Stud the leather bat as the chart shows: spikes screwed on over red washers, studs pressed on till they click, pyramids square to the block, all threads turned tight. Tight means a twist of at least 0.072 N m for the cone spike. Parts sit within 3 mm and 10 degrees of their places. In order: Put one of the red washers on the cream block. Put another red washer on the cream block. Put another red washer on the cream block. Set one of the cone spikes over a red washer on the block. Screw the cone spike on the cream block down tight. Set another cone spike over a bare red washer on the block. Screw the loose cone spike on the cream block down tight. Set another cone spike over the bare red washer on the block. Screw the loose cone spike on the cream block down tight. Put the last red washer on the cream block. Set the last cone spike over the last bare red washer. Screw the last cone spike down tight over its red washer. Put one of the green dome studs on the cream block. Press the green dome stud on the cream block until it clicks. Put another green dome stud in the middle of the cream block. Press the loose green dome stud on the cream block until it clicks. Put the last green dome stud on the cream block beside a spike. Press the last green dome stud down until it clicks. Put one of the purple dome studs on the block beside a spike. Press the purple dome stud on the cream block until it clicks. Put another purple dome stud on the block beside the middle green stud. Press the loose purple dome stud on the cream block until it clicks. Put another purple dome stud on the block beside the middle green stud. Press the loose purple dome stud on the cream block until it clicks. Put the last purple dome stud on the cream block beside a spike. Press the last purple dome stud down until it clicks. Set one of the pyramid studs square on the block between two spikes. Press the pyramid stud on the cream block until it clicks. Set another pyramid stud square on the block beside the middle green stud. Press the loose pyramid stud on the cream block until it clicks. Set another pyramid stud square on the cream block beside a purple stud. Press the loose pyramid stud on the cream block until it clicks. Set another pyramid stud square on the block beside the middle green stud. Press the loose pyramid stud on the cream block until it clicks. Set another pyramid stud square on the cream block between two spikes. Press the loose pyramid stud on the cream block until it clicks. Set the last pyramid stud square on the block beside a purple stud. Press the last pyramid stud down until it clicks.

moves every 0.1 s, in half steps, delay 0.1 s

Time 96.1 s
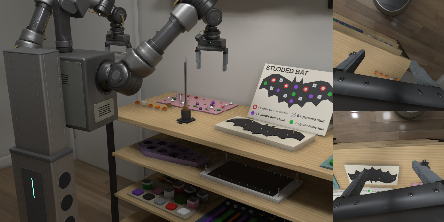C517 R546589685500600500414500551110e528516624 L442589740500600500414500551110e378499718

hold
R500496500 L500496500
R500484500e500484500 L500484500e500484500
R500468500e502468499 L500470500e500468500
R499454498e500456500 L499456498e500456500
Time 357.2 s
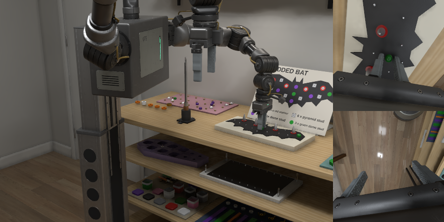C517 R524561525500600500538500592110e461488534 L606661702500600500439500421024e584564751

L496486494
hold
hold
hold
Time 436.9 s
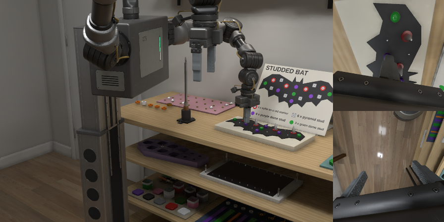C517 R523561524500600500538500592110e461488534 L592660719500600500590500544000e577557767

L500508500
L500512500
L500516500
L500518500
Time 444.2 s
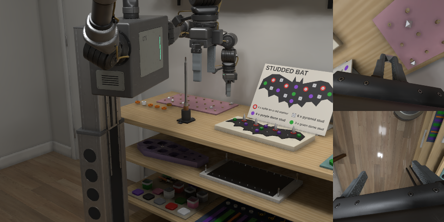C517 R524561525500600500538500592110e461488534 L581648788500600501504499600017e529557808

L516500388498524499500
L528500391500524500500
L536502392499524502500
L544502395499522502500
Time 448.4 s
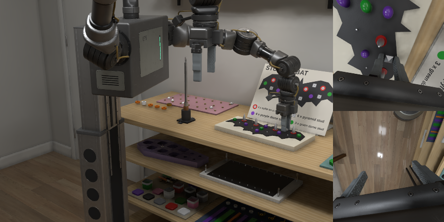C517 R524561524500600500538500592110e461488533 L632662696500600500571500570024e588566730

L503480503
L505486504
L505494504
L501498503
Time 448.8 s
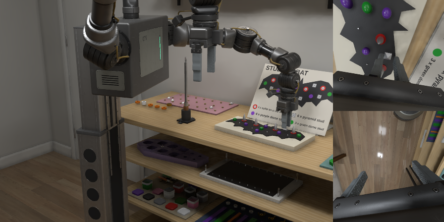C517 R524561524500600500538500592110e461488533 L633659697500600500571500570024e588564730

hold
L500500500500500500476
L500500500
hold
hold
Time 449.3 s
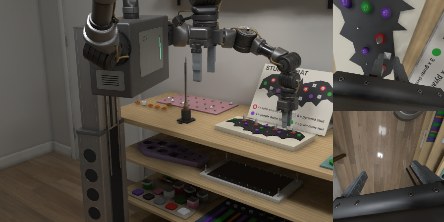C517 R524561524500600500538500592110e461488533 L633659697500600500571500570003e588564730

hold
hold
hold
L500504500
L500508500
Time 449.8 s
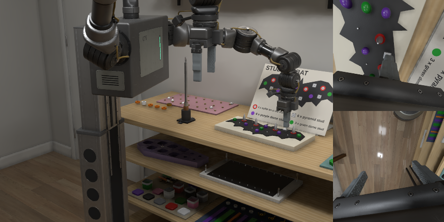C517 R524561524500600500538500592110e461488533 L633660697500600500571500570000e588564730

hold
hold
L500504500
hold
L500508500
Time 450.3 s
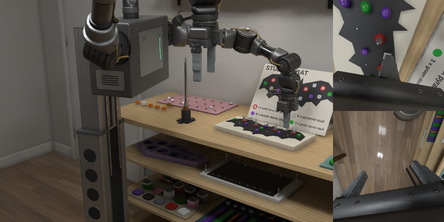C517 R523561524500600500538500592110e461488533 L633660697500600500571500570000e588565730

L500512500
L499516502
L499518502
L499518502
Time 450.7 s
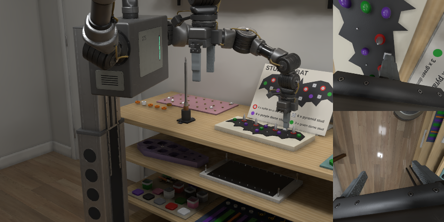C517 R523561524500600500538500592110e461488533 L633660697501600500571500570000e588565730

hold
L500510500
L500504500
hold
hold
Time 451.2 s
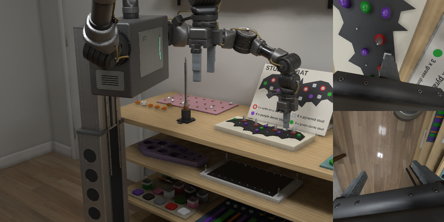C517 R524561525500600500538500592110e461488533 L633660697500600500571500570000e588565730

hold
L500490500
L499474502
L494452510500496500500
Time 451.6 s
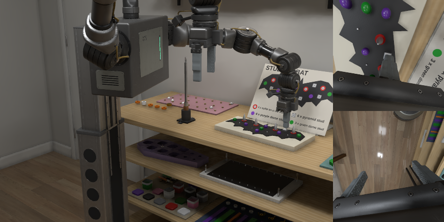C517 R524561524500600500538500592110e461488534 L632657697500600500571500571000e588563731

L482440525500490500510e496458548
L462452547498480499506e485466582
L444472571498472499507e470482609
L437490583497466497500e462496618
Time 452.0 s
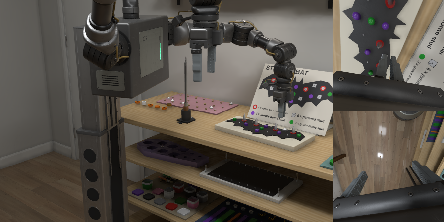C517 R523561524500600500538500592110e461488533 L625648706501600499561500579002e585557747

L436498587497464497507e455496614
L437500585497464497500
L435498584497464497500
L435500584497464497500
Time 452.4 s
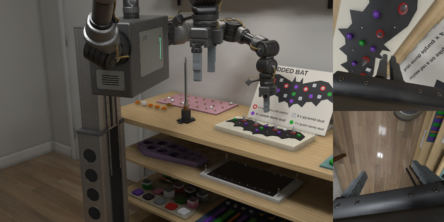C517 R524561524500600500538500592110e461488533 L610648727506600498535500594008e574557771

L436500587499466497503
L437502589499464497500
L440502588500464496503
L443500589500464496500
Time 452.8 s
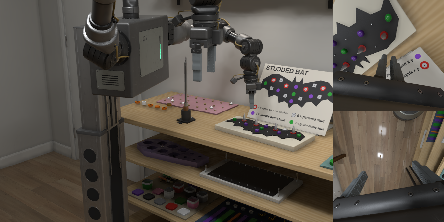C517 R524561525500600500538500592110e461488533 L597648746510600499509500600014e559557789

L447500591500464496500
L451500592500464496500
L456500596501462496504
L465500596501462496500
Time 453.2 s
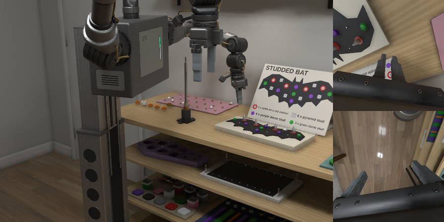C517 R523561525500600500538500592110e461488533 L588648763512599502485500599018e541557802

L470500598501462496500
L478500599501464496500
L488500601501464496505e437500523
L498500604501464498500e454504514
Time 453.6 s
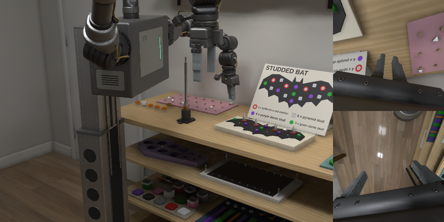C517 R523561524500600500538500592110e461488534 L583648787514599507456500590023e526556809

L508500606500462500500e473504509
L517500605502464501500
L524500604502464501504
L526502605500464500500
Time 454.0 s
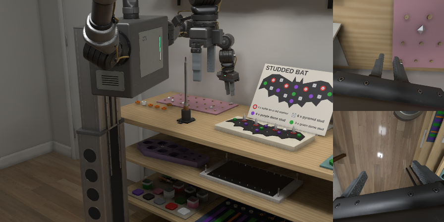C517 R524561525500600500538500592110e461488534 L587648809511599510433500574027e523556810

L525508600501466498500
L520526581503474499500
L513542555502482501500
L509544527502490501500
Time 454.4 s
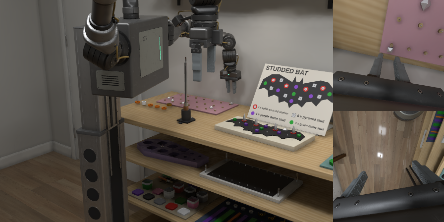C517 R523561525500600500538500592110e461488534 L590653824509599512422500562027e530557808

L505534509
L500518500
hold
hold
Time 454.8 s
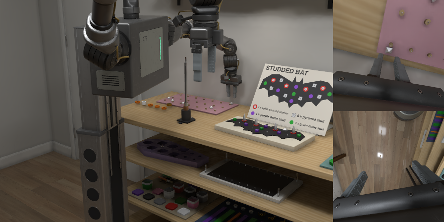C517 R524561524500600500538500592110e461488534 L591658825509599512421500561027e533557807

hold
L503508499
L501516498
L498526499
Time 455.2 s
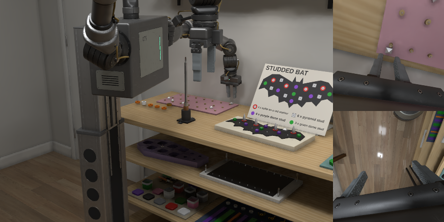C517 R524561525500600500538500592110e461488534 L591660825509599512421500561027e533558806

L498532499500502500500
L500530500
L500526500
L500520500
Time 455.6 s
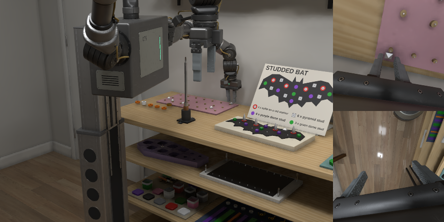C517 R524561525500600500538500592110e461488534 L591667825509599512421499562027e536559805

L500514500
L500506500
hold
hold
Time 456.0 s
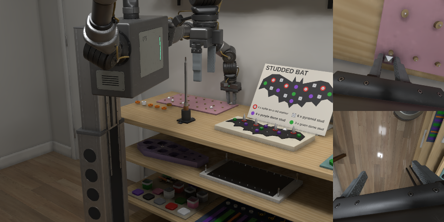C517 R524561525500600500538500592110e461488534 L591668825509599512421500562027e538560804

L500500500500500500473
hold
hold
hold
hold
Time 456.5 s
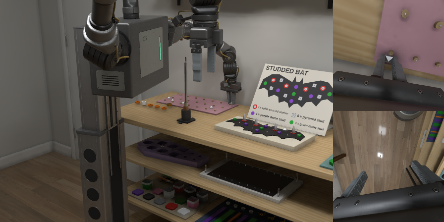C517 R524561525500600500538500592110e461488534 L591668825509599512421500562017e538560804

hold
L500486500
L500470500
L498446499
L500430494500502500500
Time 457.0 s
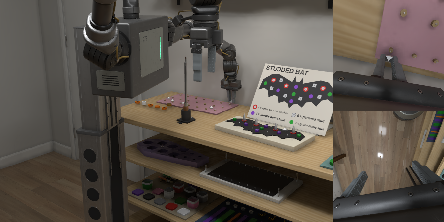C517 R524561525500600500538500592110e461488534 L591662825509599512421500562017e534558806

L505424472500510500500
L509432443500520500500
L513456419500530500500
L515484403499536502500
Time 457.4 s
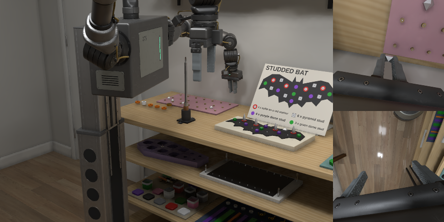C517 R523561525500600500538500592110e461488534 L592648815512599511430500572017e529556808

L517498397499536502500
L517502397500536500500
L517502397498538499500
L514500398498538499500
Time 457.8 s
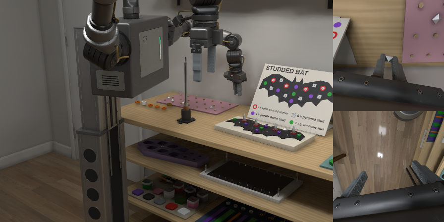C517 R524561525500600500538500592110e461488534 L596648793514599508452500588017e533556806

L515498396499538502500
L515500396499538502500
L516500399500536500500e551500475
L515500401500536500500e552498471
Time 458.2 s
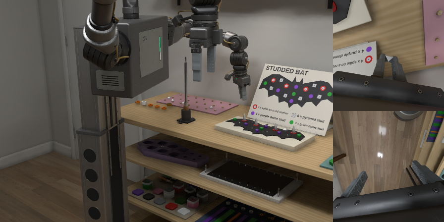C517 R524561524500600500538500592110e461488533 L599648771515599504478500598017e543557801

L515498396498538499500e557498464
L514500398500538500500e556500462
L514500398500536500500
L514500400499536502500
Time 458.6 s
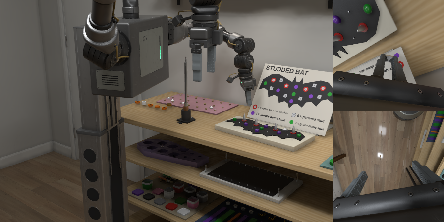C517 R524561525500600500538500592110e461488533 L603648747516599499509500600017e555557793

L514500398497538501500
L514500398498538499500
L515498396500538500500
L514498398500536500500e557496432
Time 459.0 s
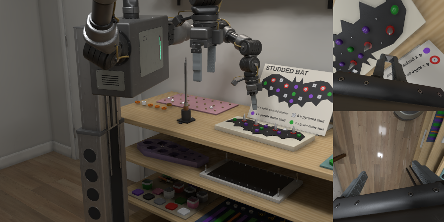C517 R524561525500600500538500592110e461488533 L606648725514599494536500593017e567558780

L514500398500536500500e555494427
L515500401500536500500
L514500398500538500500
L513504402498536499500
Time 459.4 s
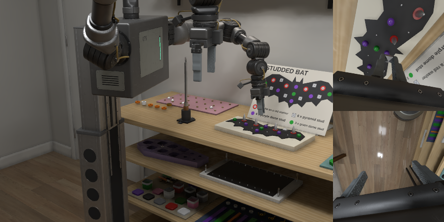C517 R524561524500600500538500592110e461488534 L608648706512599491557500582017e578558764

L510516416498530499500
L509530435500524500500
L505534461500514500500
L501530486498506499500
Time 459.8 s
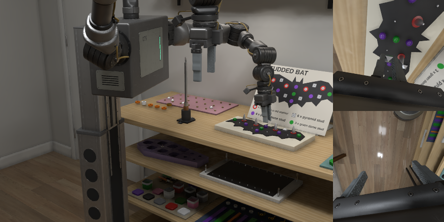C517 R524561524500600500538500592110e461488534 L610654692510599489571500571017e584561752

L500518500
hold
hold
hold
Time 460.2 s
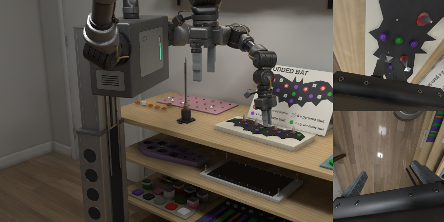C517 R524561525500600500538500592110e461488534 L610656692511599488571501570017e583563752

L501508498
L501518498
L498524499500502500500
L500526500e501510492
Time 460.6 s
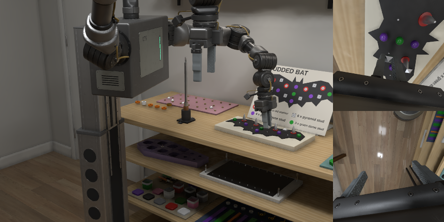C517 R524561524500600500538500592110e461488534 L610659692511599488572501570017e583565751

L500522500e501508492
L500516500e501504496
L500510500e501506498
L500508500
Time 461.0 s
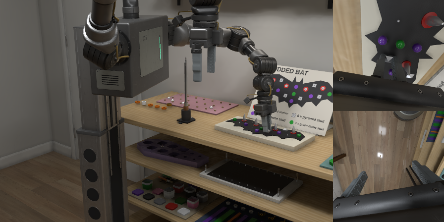C517 R523561524500600500538500592110e461488534 L610663692511599488572500570017e584566750

hold
hold
L500504500
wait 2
L500502500
L501500498500500500510
L501500498500500500507
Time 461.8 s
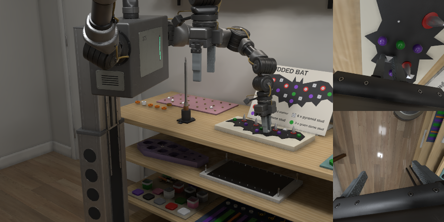C517 R523561525500600500538500592110e461488534 L610663692511599488572500570017e584566750

hold
hold
L497498501502500501500
L497488503506500507500
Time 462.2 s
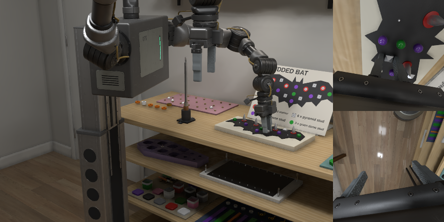C517 R524561524500600500538500592110e461488534 L610663692511599489572500570024e584566750

L499480504513500511500
L504480501516500515500
L506488502516500515500
L506494502510500508500
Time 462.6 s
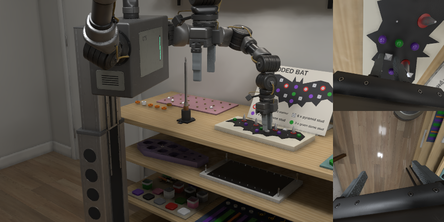C517 R524561524500600500538500592110e461488534 L611659692501600498572500570024e586563742

hold
L499500502
L498500499500500500476
hold
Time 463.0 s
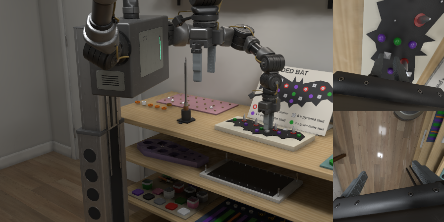C517 R524561525500600500538500592110e461488534 L611659692500600500572500570024e587563741

hold
hold
hold
hold
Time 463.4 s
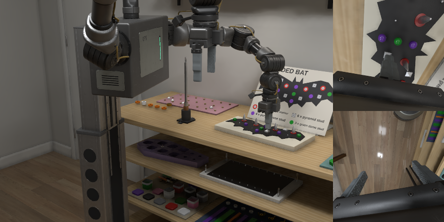C517 R524561524500600500538500592110e461488534 L611659692500600500572500570000e587563741

hold
L500504500
L500508500
hold
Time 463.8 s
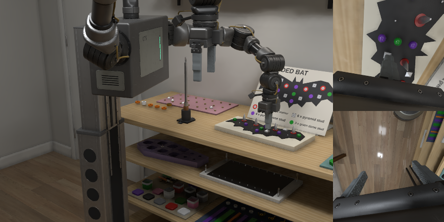C517 R524561524500600500538500592110e461488534 L611660692500600500572500570000e587563741

hold
hold
hold
L500506500
